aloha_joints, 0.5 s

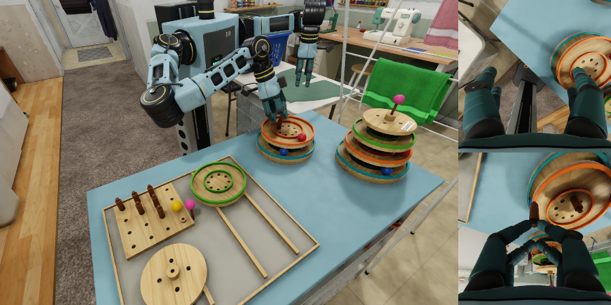R joints 66 49 -57 124 67 -94 -44, 468 -140 188, 38 13 -92, -34 94 0, 5, tips 19 -11 131, 19 11 131, -19 8 130, -19 -6 130. L joints 95 43 -79 110 -82 102 3, 426 136 223, 0 0 -100, 41 -91 0, 112, tips 19 66 131, 19 -66 131, -19 -66 131, -19 66 131. Torso joints 666. Base. Camera 728 -740 555, -48 61 -63, 80 60 -3
[1.654, 0.749, -1.381, 1.928, -1.428, 1.780, 0.048, 1.00, 0.019, 0.066, 0.131, 0.019, -0.066, 0.131, -0.019, -0.066, 0.131, -0.019, 0.066, 0.131, 1.152, 0.860, -0.996, 2.172, 1.164, -1.647, -0.769, 0.05, 0.019, -0.011, 0.131, 0.019, 0.011, 0.131, -0.019, 0.008, 0.130, -0.019, -0.006, 0.130, 0.666, 0.000, 0.000, 0.000]

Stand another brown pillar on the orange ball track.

[1.654, 0.750, -1.381, 1.929, -1.427, 1.780, 0.048, 1.00, 0.019, 0.066, 0.131, 0.019, -0.066, 0.131, -0.019, -0.066, 0.131, -0.019, 0.066, 0.131, 1.172, 0.628, -1.095, 2.012, 1.061, -1.606, -0.810, 0.00, 0.019, -0.009, 0.130, 0.019, 0.007, 0.130, -0.019, 0.010, 0.131, -0.019, -0.008, 0.130, 0.666, 0.000, 0.000, 0.000]
